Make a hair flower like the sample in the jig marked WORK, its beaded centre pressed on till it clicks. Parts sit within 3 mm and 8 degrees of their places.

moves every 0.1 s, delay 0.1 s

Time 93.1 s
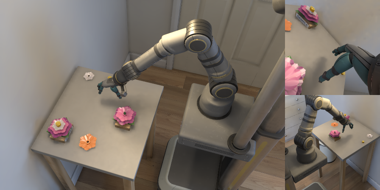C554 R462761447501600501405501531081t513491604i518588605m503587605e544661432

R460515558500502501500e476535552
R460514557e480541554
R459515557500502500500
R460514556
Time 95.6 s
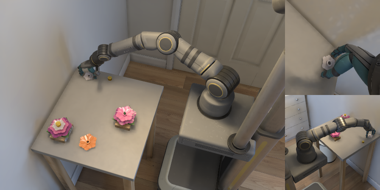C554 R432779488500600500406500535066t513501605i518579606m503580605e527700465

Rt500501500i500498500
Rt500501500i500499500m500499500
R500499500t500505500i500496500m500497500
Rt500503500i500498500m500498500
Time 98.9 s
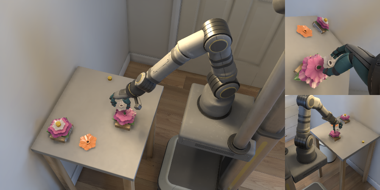C554 R478758426500600501404499529045t513511605i518568605m504569605e558654424

hold
hold
hold
R499500501
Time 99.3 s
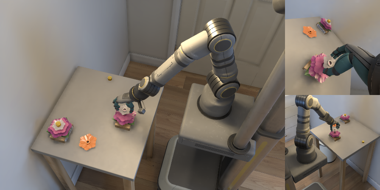C554 R481758422500600500404500529045t513511605i518568606m504569605e560653423

hold
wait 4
R500502501500501500500
R500504501500502500500
R499506501
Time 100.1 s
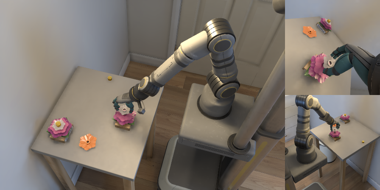C554 R481758422500600500404500529045t513511605i518568606m504569605e559653423

R499506501500502499500
R499507501
R500507501
R500507500
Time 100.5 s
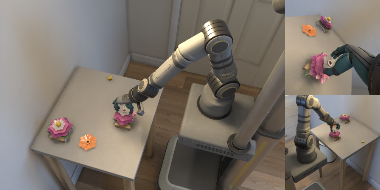C554 R480760423501600500405501531045t513511605i518568606m504569605e557654423

R500507500t499500500
R500507501e495503494
R500507501
R500506501t500501500
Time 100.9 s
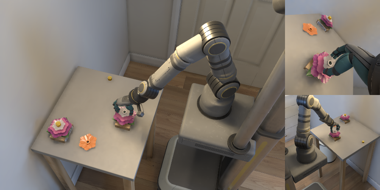C554 R480763422501600500405501531046t512511605i518568606m504569605e555655422

hold
hold
hold
hold
hold
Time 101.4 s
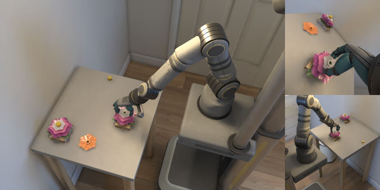C554 R480764422501600500405501531045t512511605i518568606m504569605e554656420

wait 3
R500499502
Rt500499500
R500498501i500501500m500501500
R499497501t500498500i500502500m500502500
R499490503t500497500i500503500m500503500
R497484508500501500500t500496500i500504500m500504500
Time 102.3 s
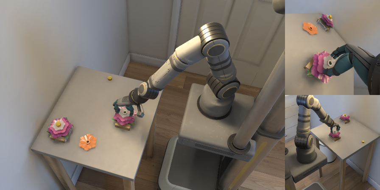C554 R480764423501600501405501531047t512510605i518569606m504570605e555655421

R492483523500505500500t500493500i500508500m500507500
R487488539500509500500m500505500
R482497552500512500500i500504500
R480504558500514501500t501498500
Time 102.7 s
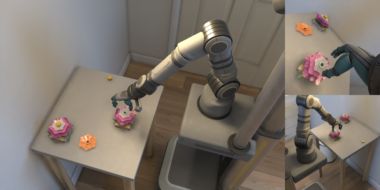C554 R478759429501600500407501536060t512504605i518576606m503576605e557654423

R479509561500514501500
R479513561500514501500
R479514562500514500500
R479515562500514500500
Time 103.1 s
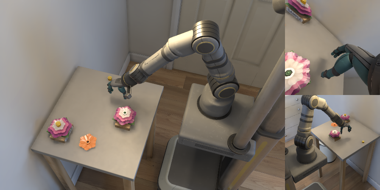C554 R472761448501600500413501550063t513502605i518577606m503577605e548658426

R478514562500514500500
R479515561500514501500
R480515559500514501500
R482515554500513501500
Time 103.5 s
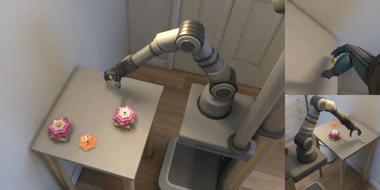C554 R464767468501600500423501563063t513502605i518577606m503577605e539664435

R486514543501511501500e481522518
R490513529501507501500e484518510
R494509516501504500500e490511503
Re495506500
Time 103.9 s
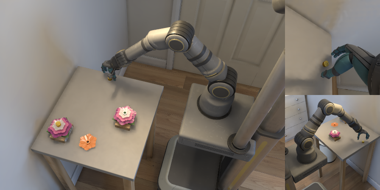C554 R459772483500600500432500573063t513502605i518577606m503577605e532672442

hold
hold
hold
hold
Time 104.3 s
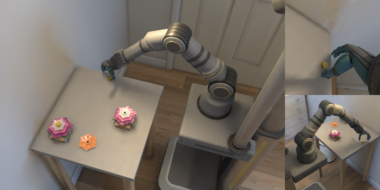C554 R458773485500600500433500574063t513502605i518577606m503577605e531674442

hold
R500508500t500504500i500496500m500494500
R500516500t500509500i500490500m500489500
R500521500t500510500i500489500m500488500
R500518500t500509500i500489500m500488500
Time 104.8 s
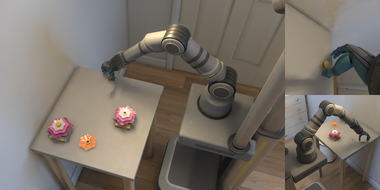C554 R458776485501600500433500574051t513507605i518571606m504570605e529675442

Rt500509500i500495500m500495500
R500505500500500501500t500508500i500494500m500495500
Rt500501499i500496499
Rt500505499i500492499m500495499
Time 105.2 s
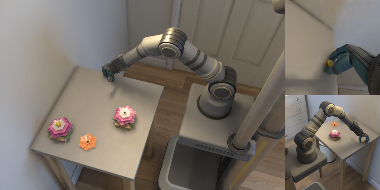C554 R458780485500600500433500574032t513517605i518562606m504561605e527677440

Rt500501500i500499500m500499500
Rt500505500i500498500m500499500
Rt500503500i500497500m500496500
Rt500505500i500495500m500495500
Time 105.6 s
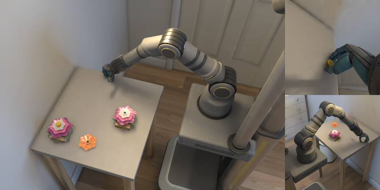C554 R458780485500600500433500574026t513520605i518558605m504559605e526678440

Rt500505500m500495500
Ri500496500m500495500
Rt500504500i500495500m500495500
Rt500499500i500495500m500499500
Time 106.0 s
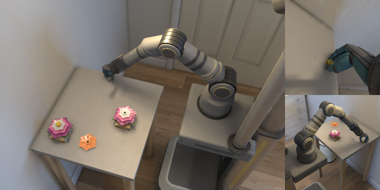C554 R458780485500600500433500574017t513524605i518553605m504553605e526678440

Rt500503499i500499499
Rt500508498i500498499m500499499
R500496500i500499499
R501489499t500506498m500498499
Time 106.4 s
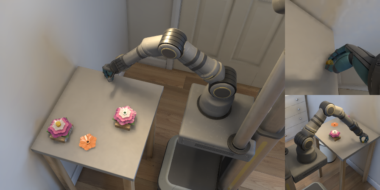C554 R458780485500600500433500574016t513524604i518552605m503553605e526678440

R504482490t500505499
R509477476t500504499i500497499m500497499
R514476461
R517478449
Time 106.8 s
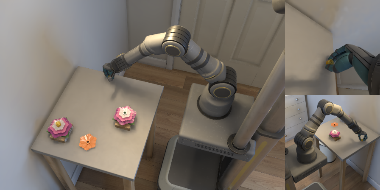C554 R460774480500600500433499574015t513525604i518552605m503553605e529674438

R520480443e523475464
R521481440t501506499e526476466
R522481440i499497499e529478472
R522482440499499499500t501507498i499496499e531480478
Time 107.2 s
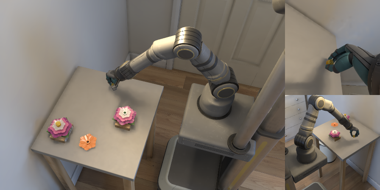C554 R466767462499600501433499574015t513525604i518552605m503552605e537665427

R522482440e531482484
R522482439
R521483440i500496499
R520486442500500500500
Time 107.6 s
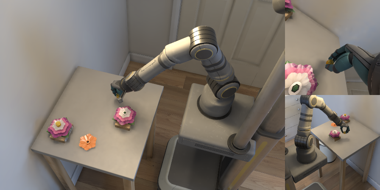C554 R474761441500600500432500573015t513525604i517552605m503552605e547659420

R518491450
R514496461t500505499i500497499
R509500475t500504499
R505501487
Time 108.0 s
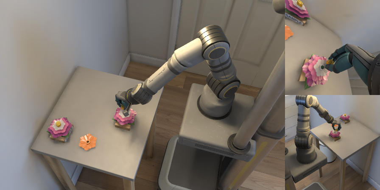C554 R479758425499600500432499573015t513525604i518552605m503552605e554656418

hold
hold
hold
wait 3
R499503501501499498500
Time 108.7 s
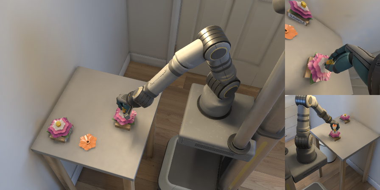C554 R480758423500600500432500573015t513524604i518552605m503552605e554656417

R499506501503498497500
R499507501
R499506501
R499504501
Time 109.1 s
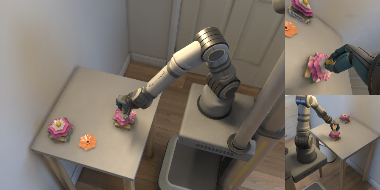C554 R480760423502600503431500572015t513524604i518552605m503552605e553657416

R500504501
R500504501
R500504501
hold
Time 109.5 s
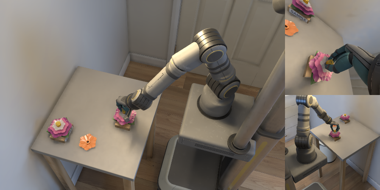C554 R480762423502600503431500572015t513524604i518552605m503552605e552657416

hold
hold
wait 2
Rt500502500i500499500m500499500
Rt500499500i500499500m500499500
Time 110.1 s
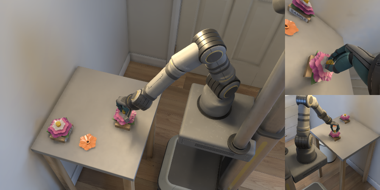C554 R480762423502600503431500572015t513524604i518552605m503552605e551657416

R500499501i500501500m500501500
R500498501t500499500i500502500m500502500
R500494500t500498500i500503500m500503500
R500491501t500497500i500503500m500503500
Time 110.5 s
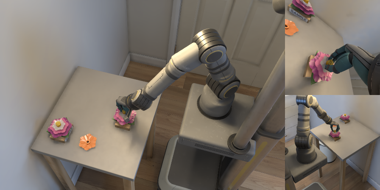C554 R480762423502600503431500572018t513523604i518553605m503553605e551657416

R499489502i500503500m500503500
R497489505t500499500i500503500m500504500
R495492508
R493494511i500502500
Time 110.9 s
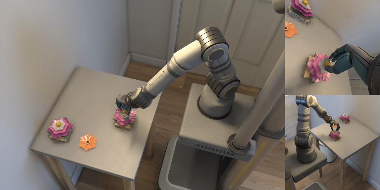C554 R480759423502600503431500572024t513520604i518556605m503557605e553656417

R492497512
R493500511
R496503507
R498505503
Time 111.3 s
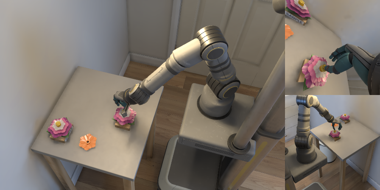C554 R478757427502600503431500572026t513520604i518558605m503559605e553656418

R499506501
R499507501
R500509501t500499500
R500511501500500499500
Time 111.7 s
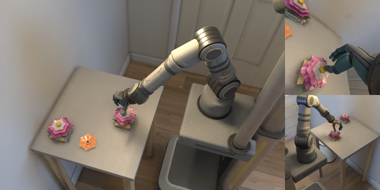C554 R477759427502600502431500572025t513521604i518558605m503559605e551657418

hold
hold
Rt499497501
Rt499497502
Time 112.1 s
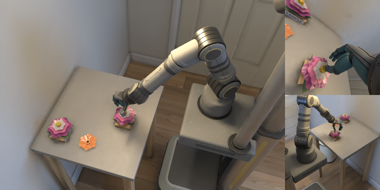C554 R477759427503600501431501572025t513521603i518558605m503559605e551657418

hold
hold
R501500502t499496502
R502489501
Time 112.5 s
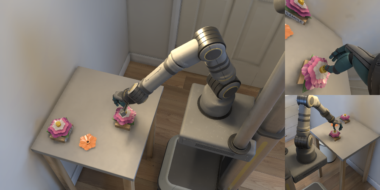C554 R477759427503600501431501572025t513521604i518558605m503559605e551657418

R506472501
R513455499t500498500
R526451500t500502499
R536456500
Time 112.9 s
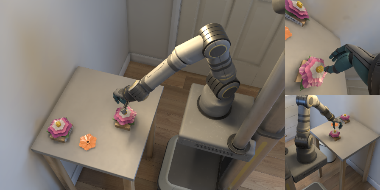C554 R478752427503600502431500572028t512518606i518558605m503559605e557655420

R536467501
R530477500
R518487500
hold
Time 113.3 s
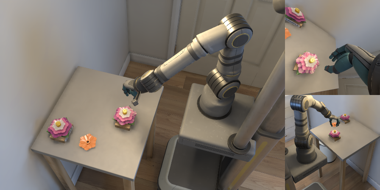C554 R490739427502600502431500572026t512520605i518558605m503559605e573651426

hold
hold
R500500501
hold
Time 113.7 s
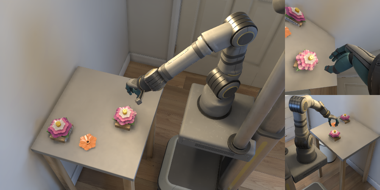C554 R492738427503600503431500572026t512520605i518558605m503559605e576651427

hold
hold
hold
hold
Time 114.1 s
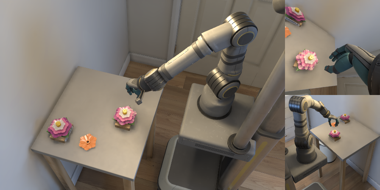C554 R492738427503600503431500572026t512520605i518558605m503559605e576651427

hold
